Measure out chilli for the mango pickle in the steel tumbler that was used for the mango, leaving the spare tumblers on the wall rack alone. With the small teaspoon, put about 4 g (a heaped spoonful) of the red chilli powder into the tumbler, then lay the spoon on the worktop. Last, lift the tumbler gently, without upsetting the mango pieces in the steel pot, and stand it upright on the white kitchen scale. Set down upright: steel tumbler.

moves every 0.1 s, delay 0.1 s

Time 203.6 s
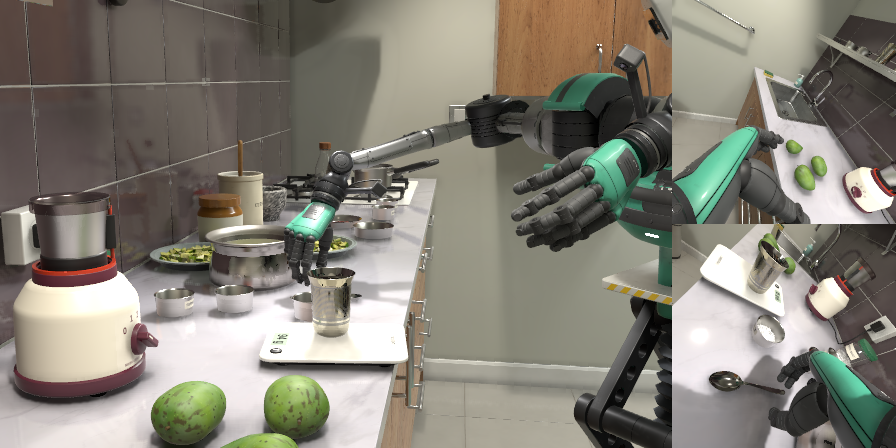C511 R488592605493600504450500414035t515522625i524572626m506572626r490540566l478539559e579522644 L555535467413543525521485597096t515512623i521394624m504394625r487393622l472396602e646563430

Rt500509498i499496499m500494498r500500499l501500499
Rt500502500i500498500m500499500r500499500l501500500
Rt500507499i500495499m500496499r500500499
Rt500498501i501500500m500501501r500500501l500500501
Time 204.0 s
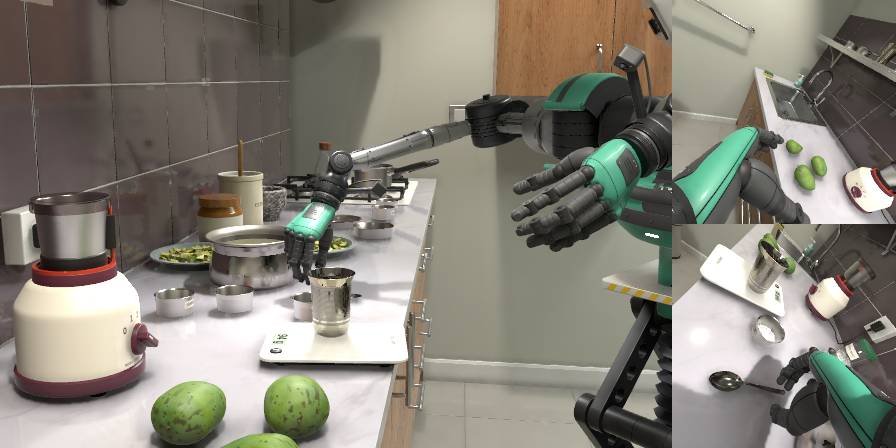C511 R488592605493600504450500414026t515527624i524568625m506568625r490540566l479539559e579522644 L555535467413543525521485597096t515512623i521394624m504394625r487393622l472396602e646563430

Ri500501500
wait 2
R501499499500497499500t500506500i500495500m500495500
R502499497500494498500i500495500
R503498495501490498500i500495500m500495500
R504498494501487497500t500504499i500498500m500498499r500500499
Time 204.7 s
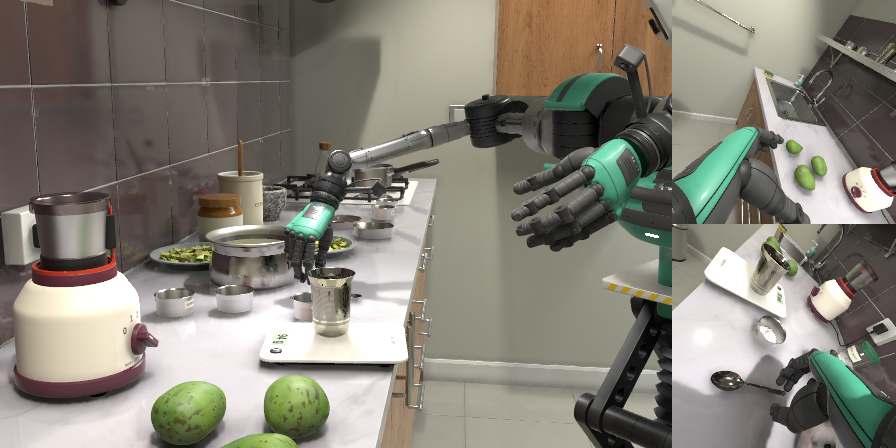C511 R488592605494600504453500412022t515529625i524566625m506565626r490540566l479539560e578522644 L555535467413543525521485597096t515512623i521394624m504394625r487393622l472396602e646563430

R505498494501484496500t501513496i499494498m500493497r500500498l500500498
R505498493501483496500t500503499i500499499m500498499r500500499l501500500
R505500493501484496500t500508498i499496499m500496499r500500498l500500498
R504502494501486496500t501512496i499494499m500494498r500500497l501500497
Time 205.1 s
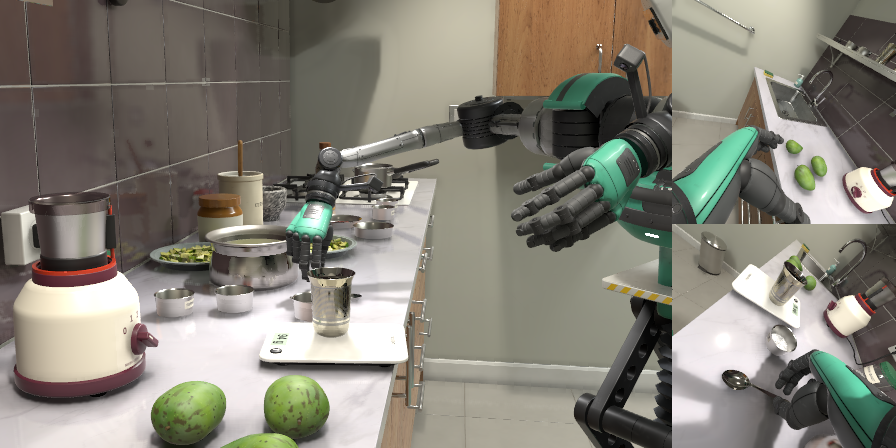C511 R490592603497600504472503404007t516538622i523561624m506560623r490540565l479539559e574523642 L555535467413543525521485597096t515512623i521394624m504394625r487393622l472396602e646563430

R504506496501489497500
R503509497501493498500t499490503i501503502m500504502r500500502l500500502
R502510499500496499500r500500502l500500503
R500509500i501505501r500500502
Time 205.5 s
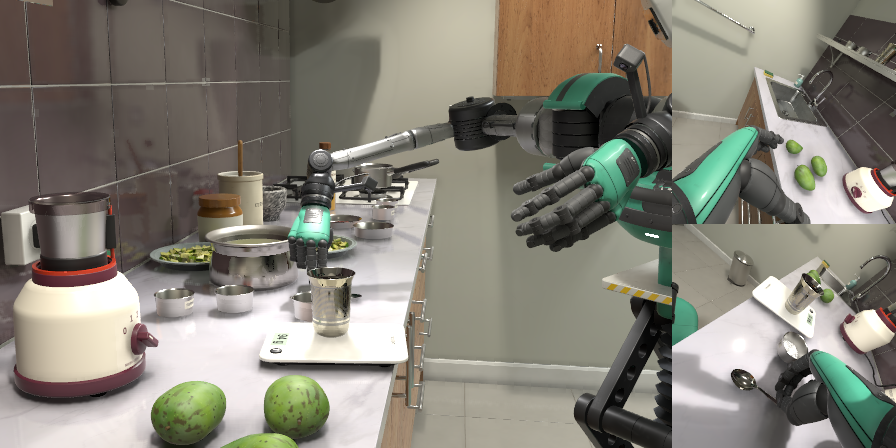C511 R492594601500600505488505401000t516545621i523558624m506556623r490540563l479539556e570523640 L555535467413543525521485597096t515512623i521394624m504394625r487393622l472396602e646563430

R500505500500500500500r500500501
hold
Rr500500501
hold
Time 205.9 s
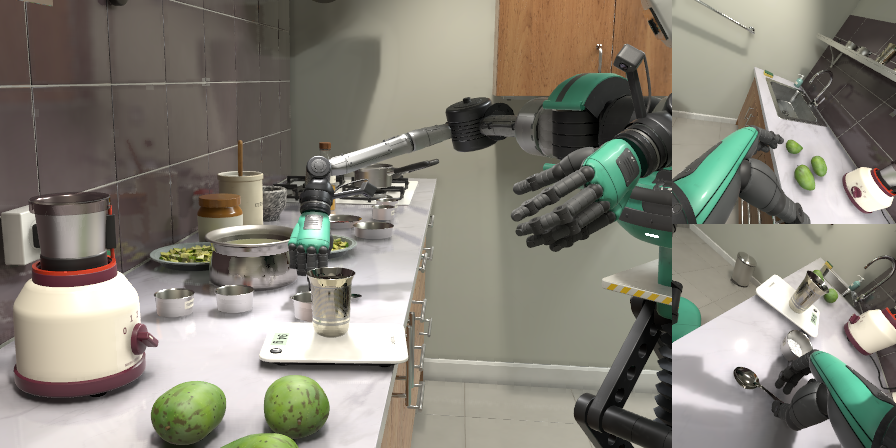C511 R492596601500600505489505401015t515531625i524562625m506562625r490540566l479539559e568523639 L555535467413543525521485597096t515512623i521394624m504394625r487393622l472396602e646563430

hold
R500501500
R500503501499501500500
R500505501
R501506501499501500500
R501507501499501500500
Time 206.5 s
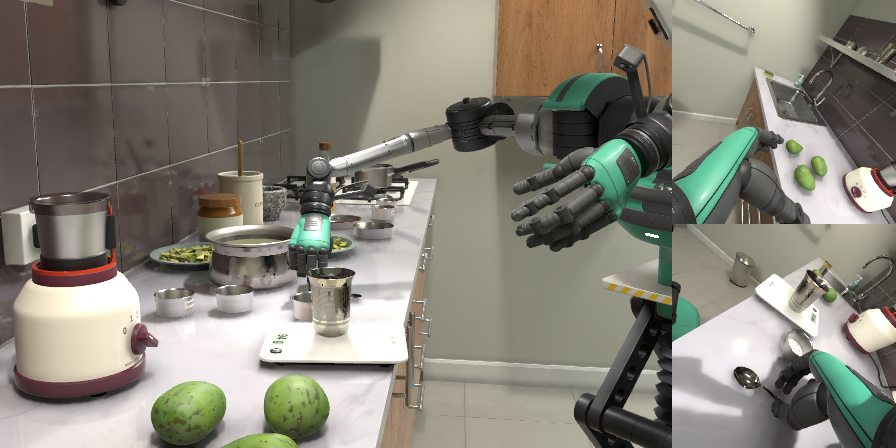C511 R492597601501600504488504401016t515531625i524562625m506562625r490540566l479539559e568523639 L555535467413543525521485597096t515512623i521394624m504394625r487393622l472396602e646563430

R500506501
R500506500
R500506500
R500506500
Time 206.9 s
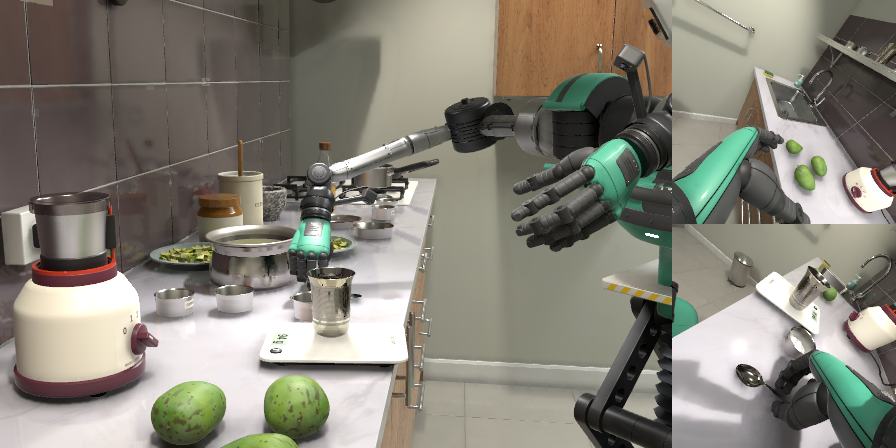C511 R492600601501600503487503401016t515531625i524562625m506562625r490540566l479539559e568524639 L555535467413543525521485597096t515512623i521394624m504394625r487393622l472396602e646563430

R500499500
R500499501m501502501
hold
hold
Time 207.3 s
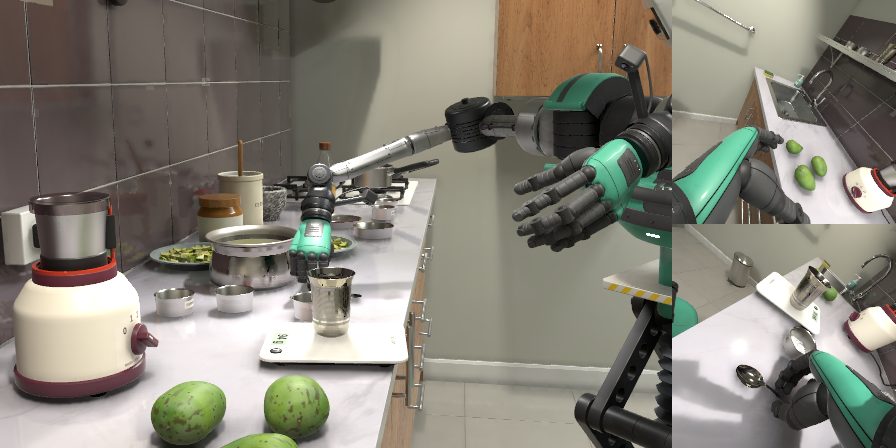C511 R492600601501600503487503401016t515531625i523562625m506562625r490540566l479539559e568524639 L555535467413543525521485597096t515512623i521394624m504394625r487393622l472396602e646563430

hold
Rm499500500
Rt500505500i500497501m499495500
Rt500506500i500496501
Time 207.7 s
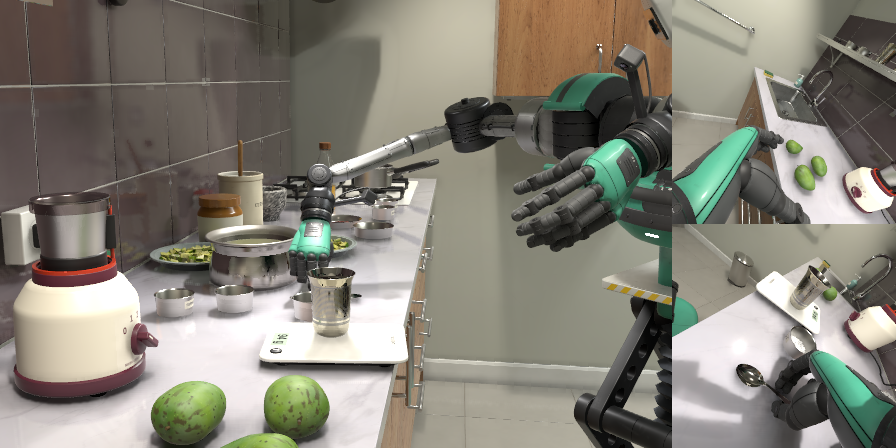C511 R492600601501600503487503401016t515531625i523562625m507562626r490540566l479539559e568524639 L555535467413543525521485597096t515512623i521394624m504394625r487393622l472396602e646563430

Rt500506500i500495500m500495500
Rt500505500i500493500m500494500
Rt500505500i500493500m500495500
Rt500501500i500493500m500499500
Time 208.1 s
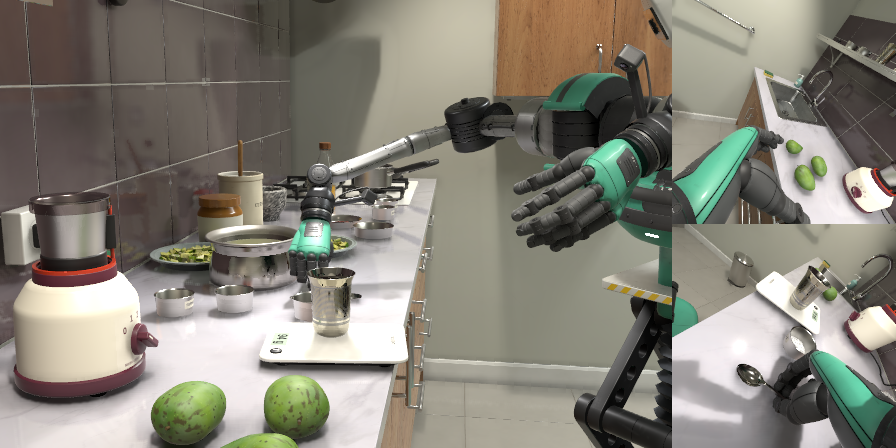C511 R492600601501600503487503401005t515537625i524557626m506557626r490540566l479539559e568524639 L555535467413543525521485597096t515512623i521394624m504394625r487393622l472396602e646563430

Rt500505498i500497498m500498498
Rt501510496i499497497m500497497r500500498l500500499
Rt502515494i498496497m500495497r500500497l501500497
Rt502514495
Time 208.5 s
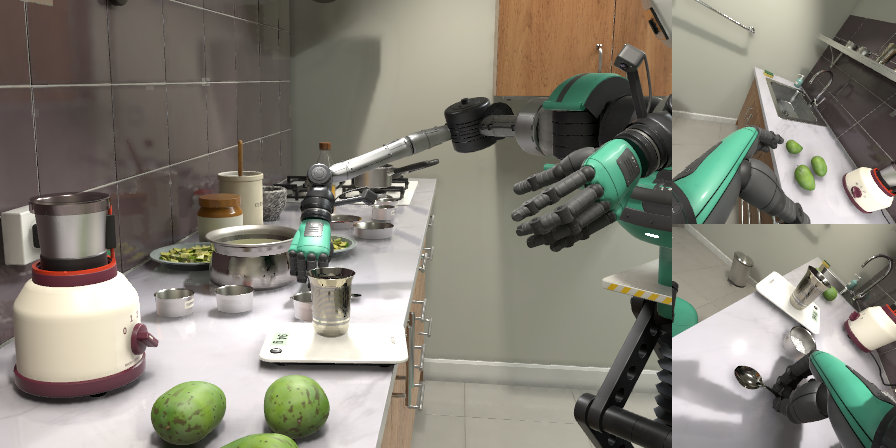C511 R492600601501600503487504401002t515538625i524555625m506555625r490540565l479539559e568524639 L555535467413543525521485597096t515512623i521394624m504394625r487393622l472396602e646563430

Rt501512496i499494498r500500497
Rr500500497l500500498
Rl500500498
Rr500500497l500500498
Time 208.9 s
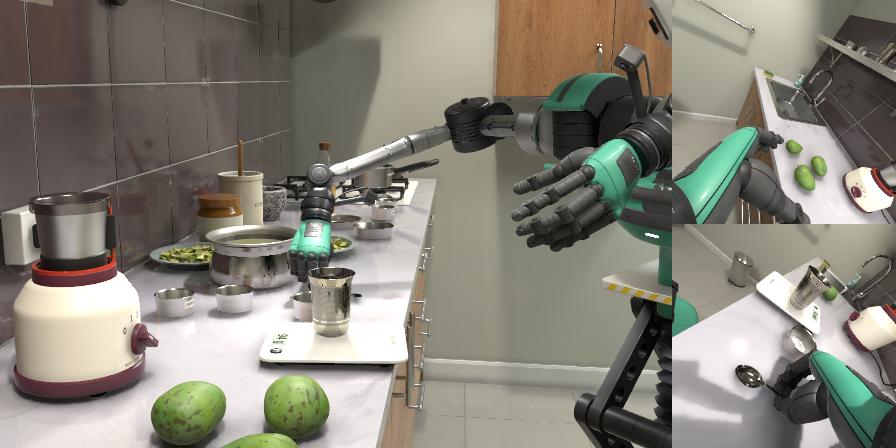C511 R492600601501600503487504401001t515539624i524555625m506556625r490540562l479539556e568524639 L555535467413543525521485597096t515512623i521394624m504394625r487393622l472396602e646563430

Ri498494498l500501498
Rr500501497l500501498
hold
R500499500t502512496l500501498
R500498500r500501499
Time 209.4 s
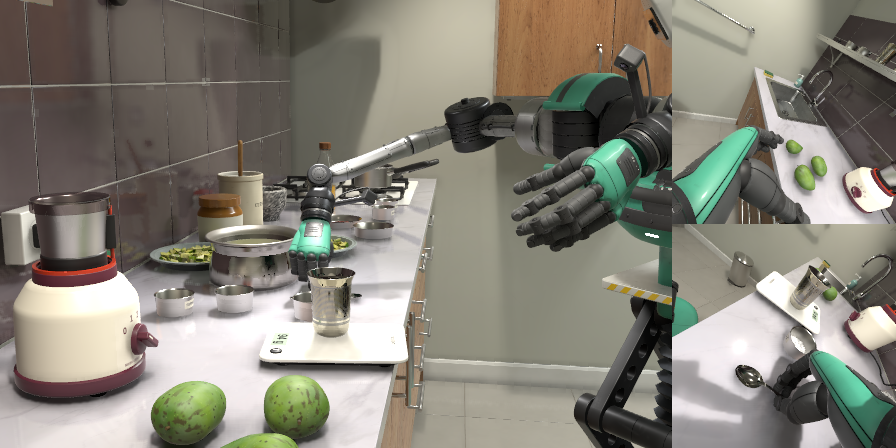C511 R492600601501600503487504401001t515539624i524555626m506556625r490541558l479540553e568524639 L555535467413543525521485597096t515512623i521394624m504394625r487393622l472396602e646563430

R500497500
R500495500
R500493500r499501499l500501499
R500491500
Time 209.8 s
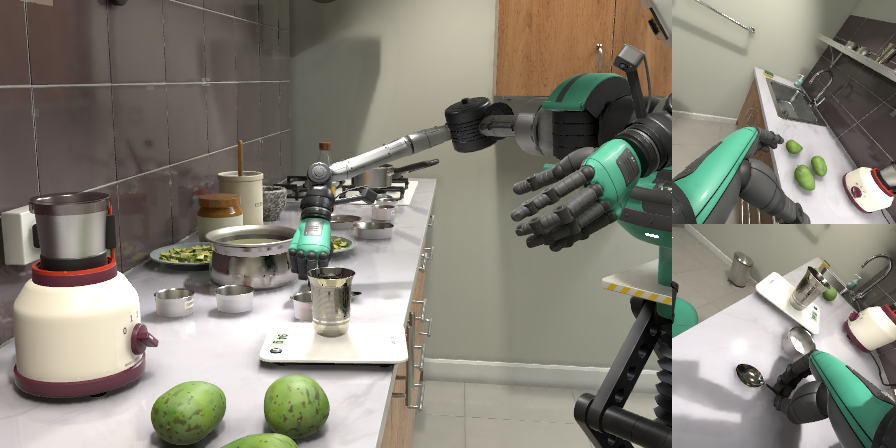C511 R492599601501600503487504401001t515539624i524555626m506555625r490541557l478541551e568523639 L555535467413543525521485597096t515512623i521394624m504394625r487393622l472396602e646563430

R500490500t500506498r499501499
R500493500r500501499
hold
Rm500497499
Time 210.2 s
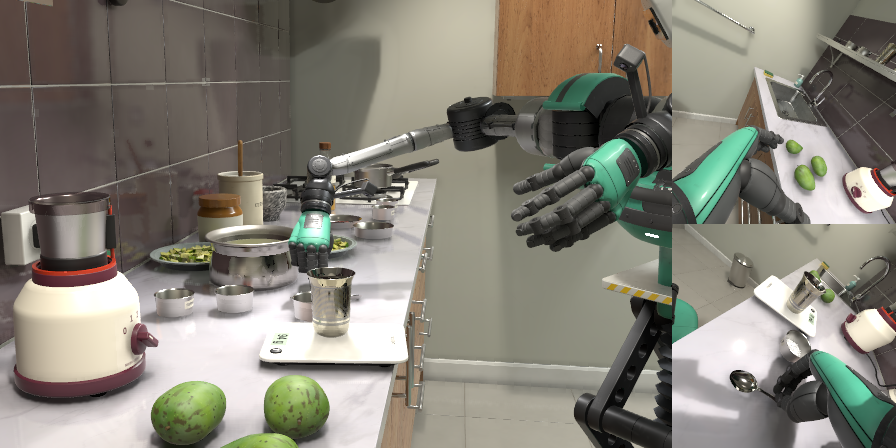C511 R492596601501600503488504401000t515544623i523553625m506552624r490542556l478542551e569523639 L555535467413543525521485597096t515512623i521394624m504394625r487393622l472396602e646563430

Rt501506498
hold
R502499500t500501499i500499499m500501500r500499502l501499502
R503499500500499500500t500493501i500505500m500506501r500498506l501497504
R505499500499498500500t500488501i501509500m500510501r500497507l500498506
R505500500499498500500t500488502r500499507l501498507
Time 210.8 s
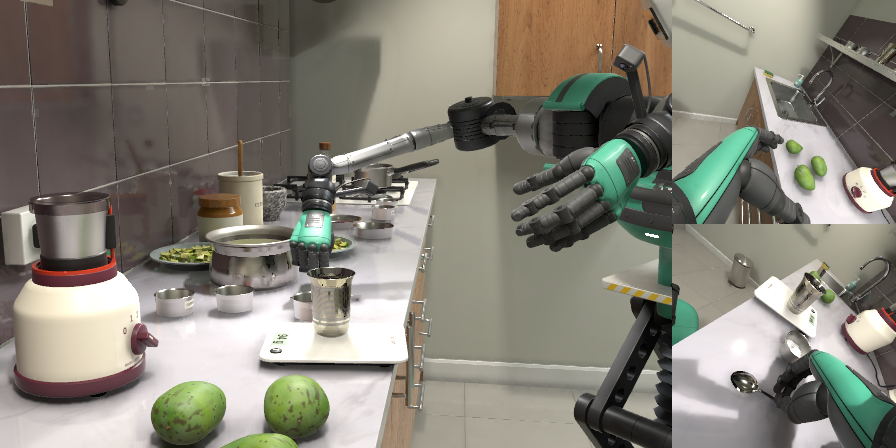C511 R493595601500600503488503401000t515541623i523555625m506555624r490541559l479540553e570523640 L555535467413543525521485597096t515512623i521394624m504394625r487393622l472396602e646563430

R505500500499498500500i500505501l500499505
R505499500r500501503
R505500500499498500500r500500502l500500501
R504502501
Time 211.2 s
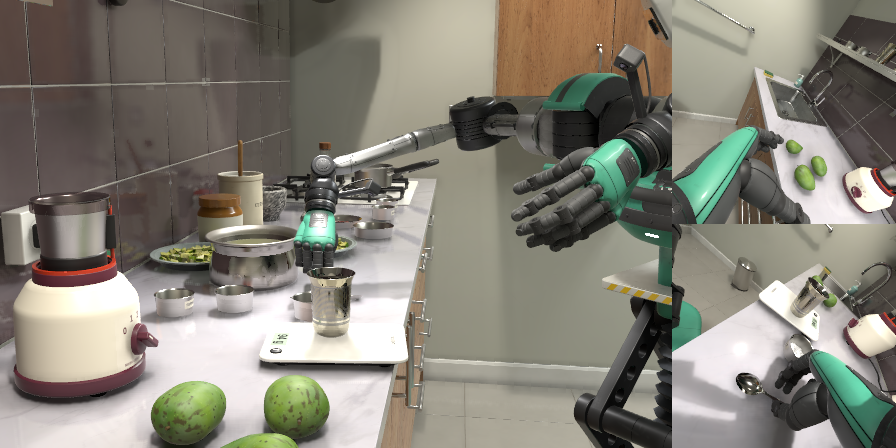C511 R495595601500600502491502400016t515531625i524562626m506562625r490541565l478539559e571523640 L555535467413543525521485597096t515512623i521394624m504394625r487393622l472396602e646563430

hold
hold
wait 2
R500502500
R500504500
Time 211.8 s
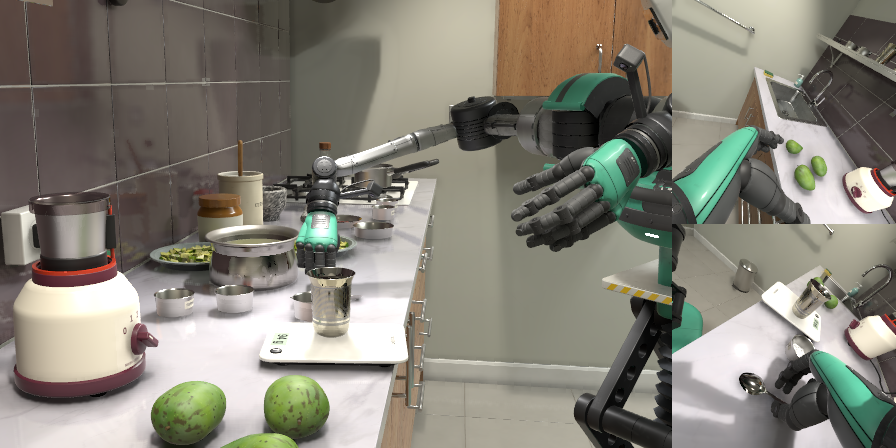C511 R495596601500600502492502400016t515531625i523562626m506562625r490540566l479539559e571523641 L555535467413543525521485597096t515512623i521394624m504394625r487393622l472396602e646563430

R500506500
R500506500
R500506500
R500506500
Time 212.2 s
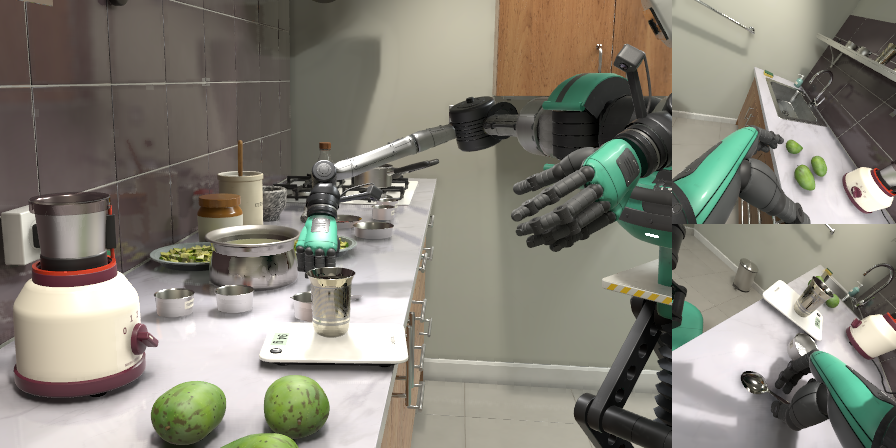C511 R495598601500600502492502400016t515531625i523562626m506562625r490540566l479539559e571523640 L555535467413543525521485597096t515512623i521394624m504394625r487393622l472396602e646563430

R500506500
R501506500
R500500500
hold
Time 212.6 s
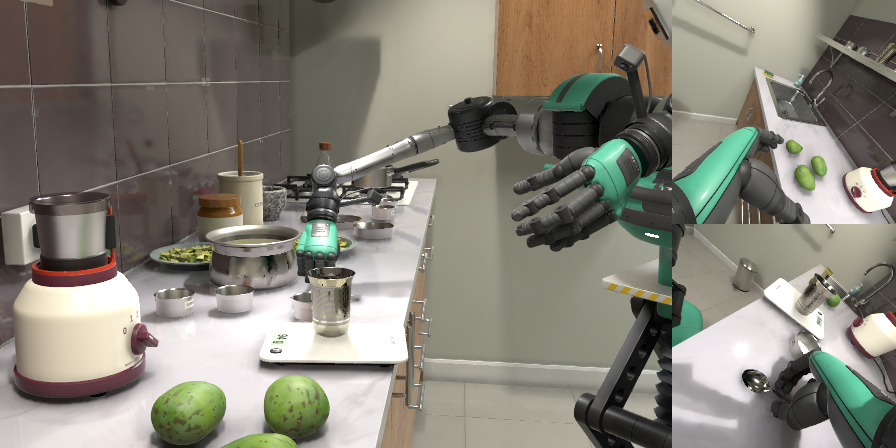C511 R495600601500600501492501400016t515531625i523561625m506562625r490540566l479539559e570523640 L555535467413543525521485597096t515512623i521394624m504394625r487393622l472396602e646563430

Ri501502500
hold
Ri500501500
hold
Rt500502499
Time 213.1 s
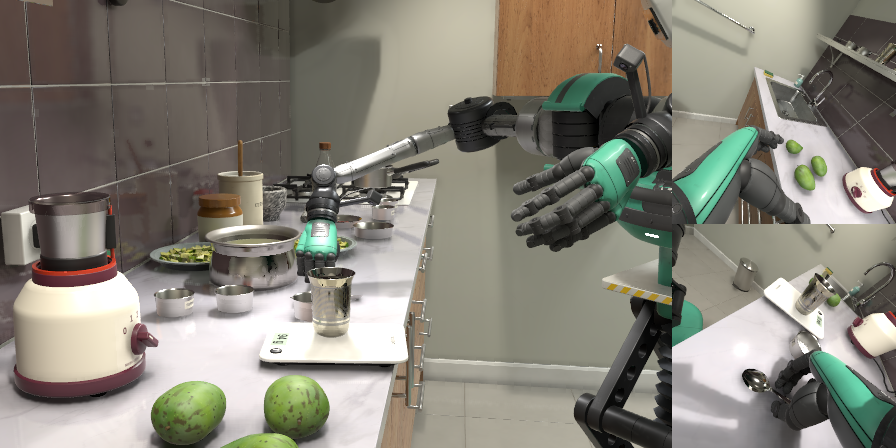C511 R495600601500600502492502400016t515531625i524562625m506562625r490540566l479539559e570523640 L555535467413543525521485597096t515512623i521394624m504394625r487393622l472396602e646563430

Rt500506500i500496500m500496500
hold
Ri500495500m500496500
Rt500505500i500495500m500495500
Rt499505500i500495500
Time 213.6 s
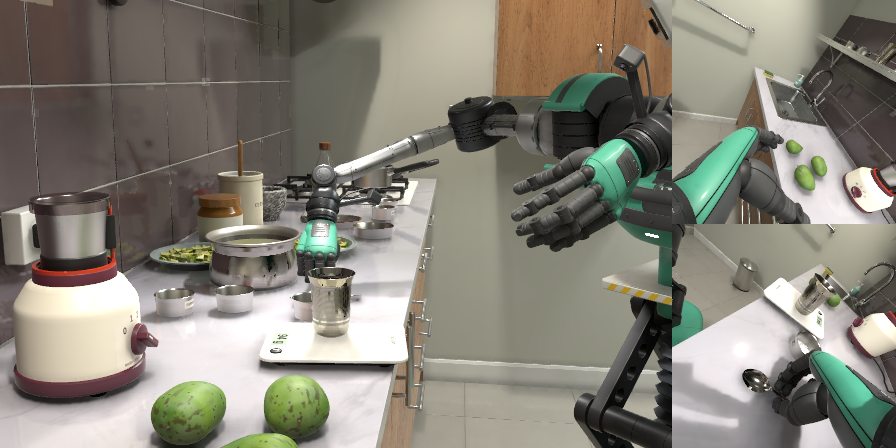C511 R495600601500600502492502400007t516536625i524559625m506558625r490540566l479539559e570523640 L555535467413543525521485597096t515512623i521394624m504394625r487393622l472396602e646563430

R501500500t499505500i500495500m500495500
Rt500500499i500496500m500501500
Rt501507498i499498499m500498499r500500499
R500500500t501512496i499497498m499496498r500500497l501500498
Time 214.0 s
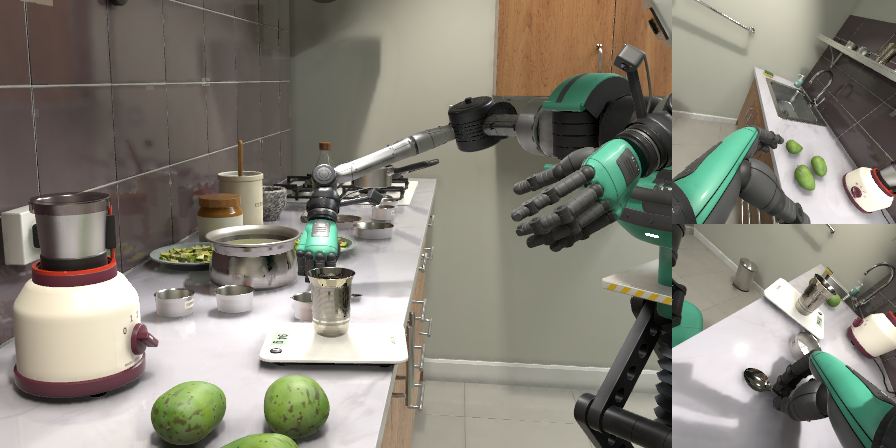C511 R495600601500600502492502400003t515537626i524555626m507556626r490540566l479539559e570523640 L555535467413543525521485597096t515512623i521394624m504394625r487393622l472396602e646563430

hold
Ri499496499m499494498r500500497l501501497
Rr500500497l501500497
Ri499495498r500500497
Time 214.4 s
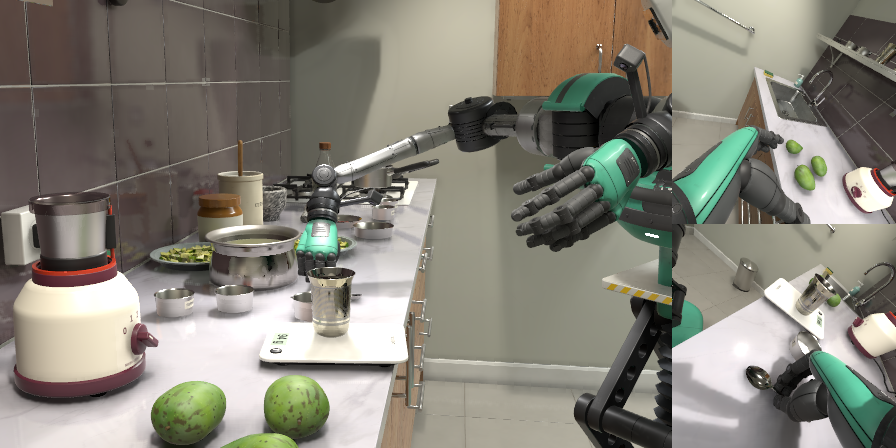C511 R495600601500600502492502400001t515540625i524555625m506556626r490540563l479539557e570523640 L555535467413543525521485597096t515512623i521394624m504394625r487393622l472396602e646563430

Rr500500497l500500498
hold
Rr500501497l500500498
R500498500m500499499l500501498
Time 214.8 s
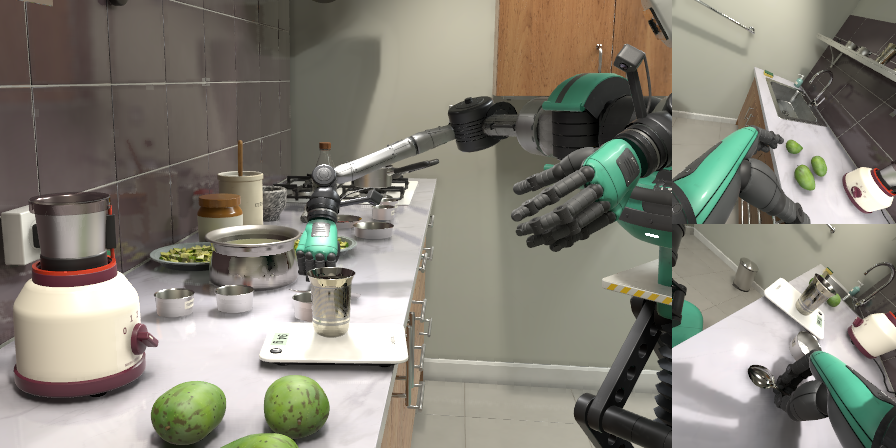C511 R495600601500600502492502400000t515544623i523553625m506552625r490540560l479539554e570523640 L555535467413543525521485597096t515512623i521394624m504394625r487393622l472396602e646563430

R500497500r500501498l500501498
R500494500r499501498
R500492500l500501499
R500490500r500501499l500501499
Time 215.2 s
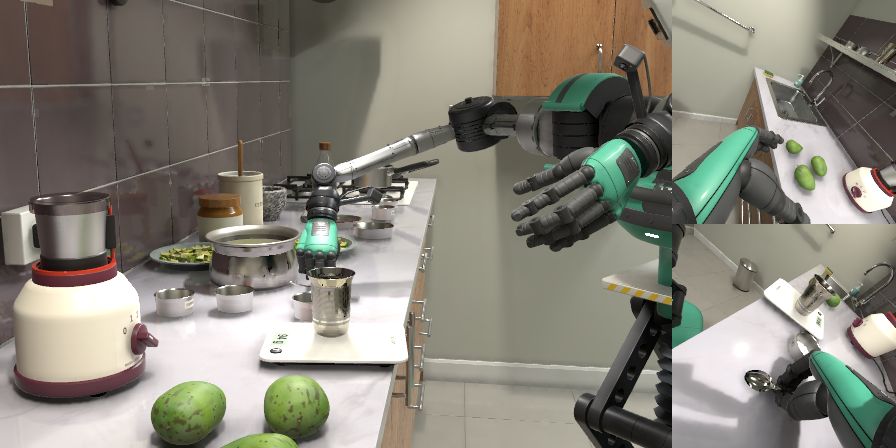C511 R495599601500600502492502400000t515544623i523553625m506553624r490541557l479540552e570523640 L555535467413543525521485597096t515512623i521394624m504394625r487393622l472396602e646563430

R500490500r500501499
Rl500501499
R500497500r500501499
hold
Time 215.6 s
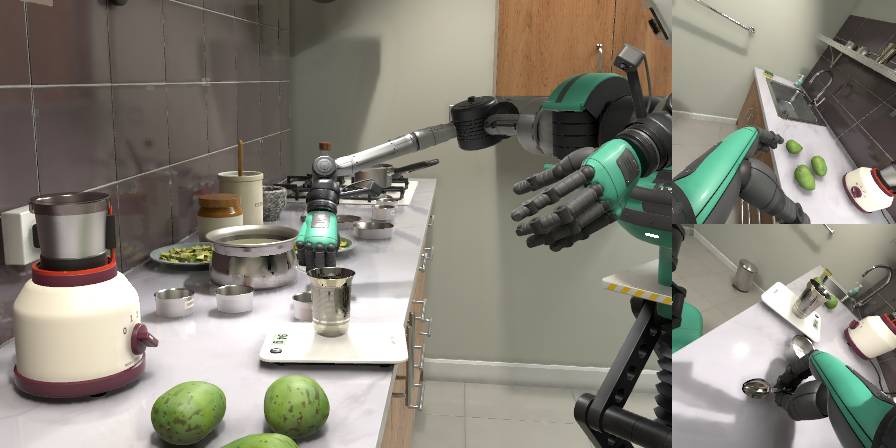C511 R495596601500600502492502400000t515544623i523553625m506553624r490542556l478542551e571523641 L555535467413543525521485597096t515512623i521394624m504394625r487393622l472396602e646563430

hold
hold
R500499500500500499500
R500499500499500497500
R500499500497500495500
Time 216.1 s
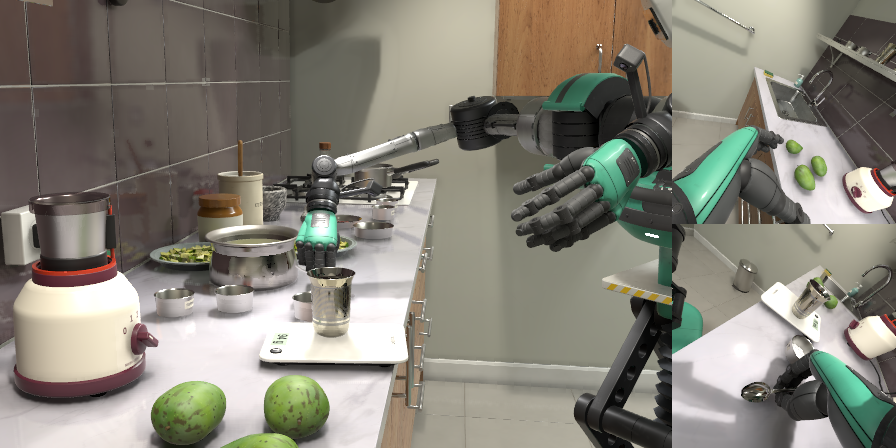C511 R495595601501600502492502400000t515544623i523553625m506553624r490543556l478542551e571523640 L555535467413543525521485597096t515512623i521394624m504394625r487393622l472396602e646563430

R499498501496501494500
R499498501496501493500
R499498501496501493500
R499498500496500493500
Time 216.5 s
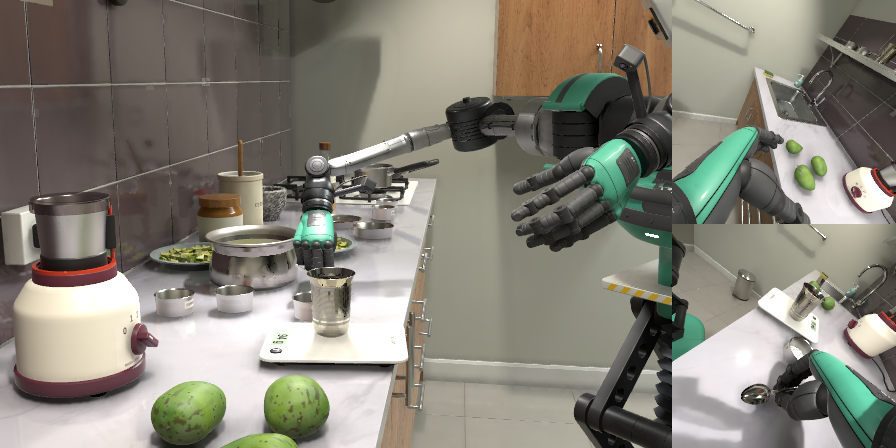C511 R495595601509600497491498400000t515544623i523553625m506553624r490543556l478542551e568523639 L555535467413543525521485597096t515512623i521394624m504394625r487393622l472396602e646563430

R499498500496501493500
R499498500496501493500t501504499i500498500
R499498501496501493500t500501500i500499500m501500500r500500501l501499501
R500498500497500494500r500499503l501499502
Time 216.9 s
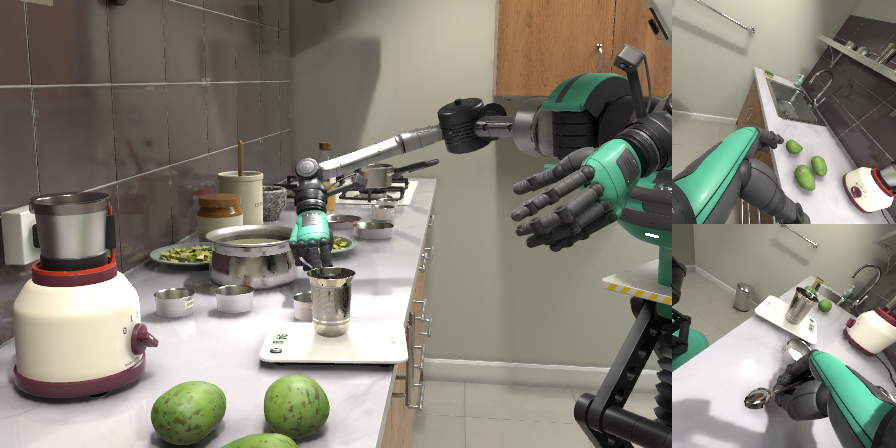C511 R495594601518598491489493401000t515544623i524553625m506553624r490543556l478542551e564524636 L555535467413543525521485597096t515512623i521394624m504394625r487393622l472396602e646563430

R500498500498500496500l501499503
R500499500499500498500r500499503
Rl500499502
hold
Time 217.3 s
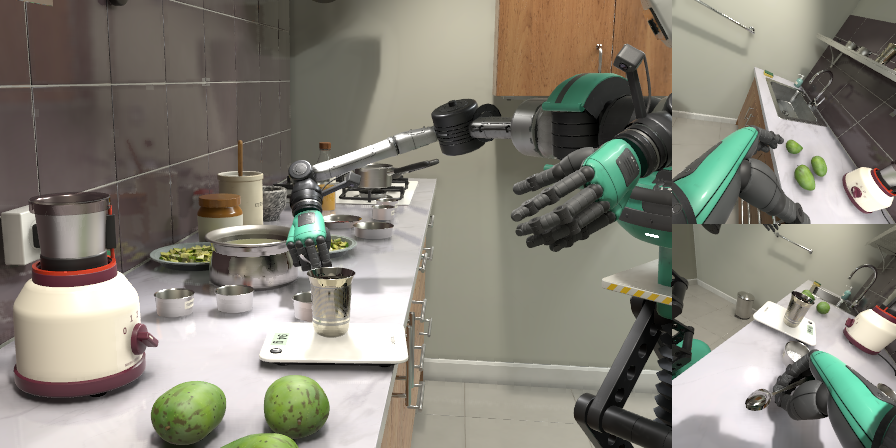C511 R495593601524596488489490401000t515543624i524553625m507553624r490542559l479541553e561524634 L555535467413543525521485597096t515512623i521394624m504394625r487393622l472396602e646563430

hold
R500498500
R500496500
R500493500
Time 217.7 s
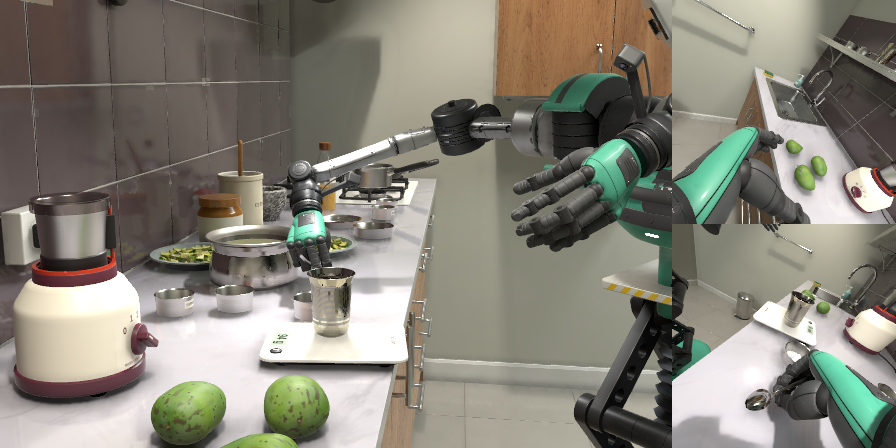C511 R495593601524596488489490401000t515543624i524553625m507553625r490541560l478540554e561524634 L555535467413543525521485597096t515512623i521394624m504394625r487393622l472396602e646563430

R500492500
R500493500t500503499
R500494500
hold
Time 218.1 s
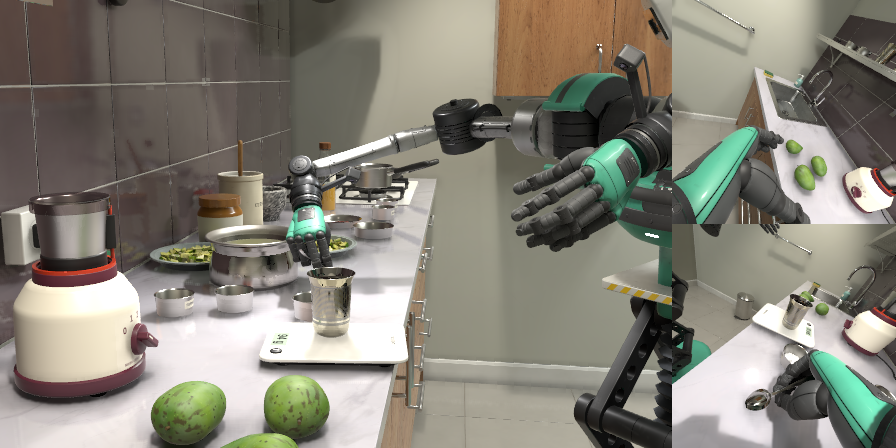C511 R495591601524596488489490401000t515543624i524553625m507553625r490541560l478540554e562524635 L555535467413543525521485597096t515512623i521394624m504394625r487393622l472396602e646563430

hold
hold
R497498498500500501500
R494495496501500503500
R489492494502501506500
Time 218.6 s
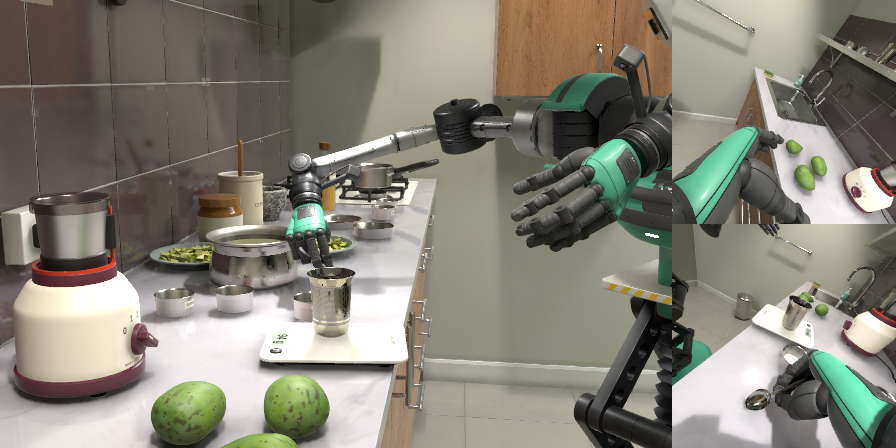C511 R495590601524596488489490401000t515544624i524553625m507553625r490541560l478540554e562524635 L555535467413543525521485597096t515512623i521394624m504394625r487393622l472396602e646563430

R485489493503501507500
R482488491504501508500
R480487489504500509500
R477487488504501510500
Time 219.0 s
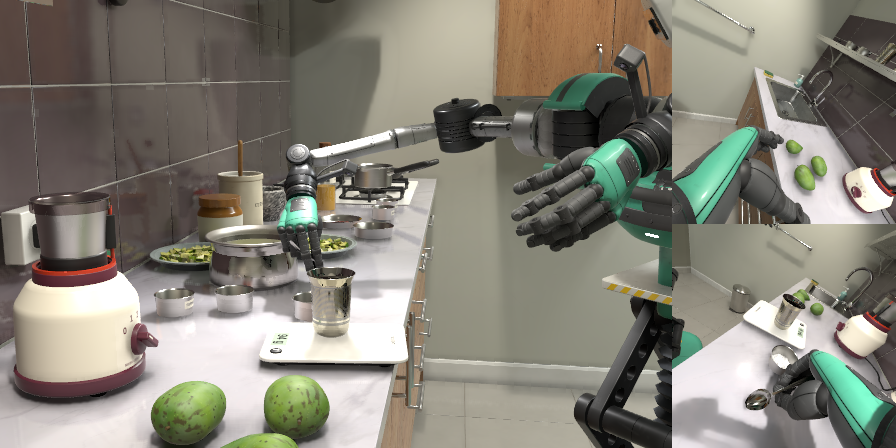C511 R489586598515598491489493401000t515544624i524553625m507553625r490541560l478540554e561524634 L555535467413543525521485597096t515512623i521394624m504394625r487393622l472396602e646563430

R475487488504501510500
R473488487504501510500
R471489487504501510500
R470489486504501509500
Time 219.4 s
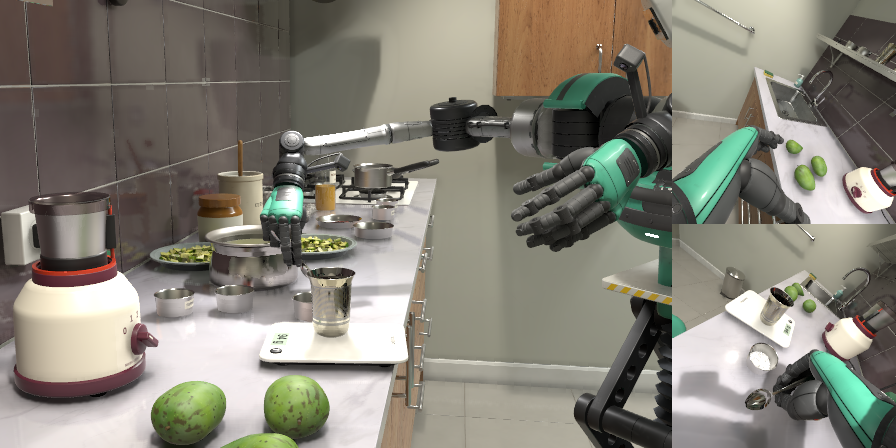C511 R479581594502600497488497401000t515544624i524553625m507553625r490541560l478540554e558523632 L555535467413543525521485597096t515512623i521394624m504394625r487393622l472396602e646563430

R471489486504501509500m499499500
R472491487504500508500t500504498i499498499m499498499r499501499l500501499
R472493488504500507500i499497499
R474495488503500506500t501504498m500498499
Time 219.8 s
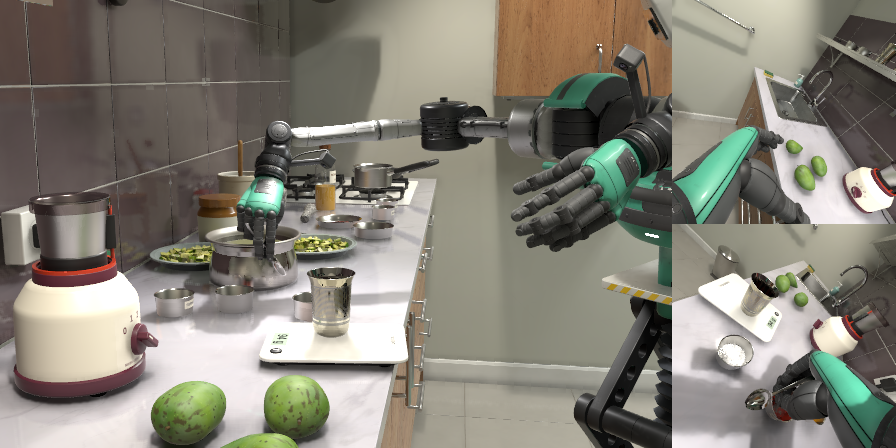C511 R466577588490599502487501401000t515544624i524553625m506553625r490541560l478540554e552523627 L555535467413543525521485597096t515512623i521394624m504394625r487393622l472396602e646563430

R475497489502501505500t501505498m500498499r500500499l501500499
R477500491t501506498r500501498l501500498
R479502492501500502500
R484505494501500502500r500501498l500501498
